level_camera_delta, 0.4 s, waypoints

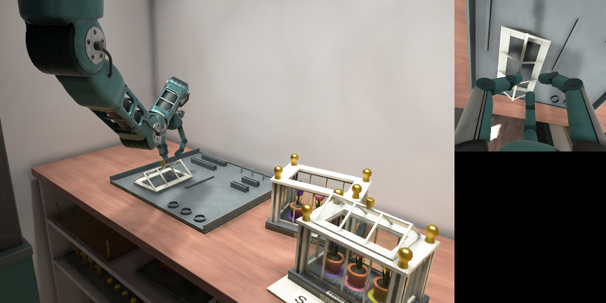R -191 452 1228, 3 100 -2, 59 -3 -80, 34, tips 0 -25 152, 22 13 152, -22 13 152. Base. Camera 573, 1 34 94, 100 -2 0

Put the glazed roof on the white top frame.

R476506511502491503499t500500500i499500500m500500500 B500500500
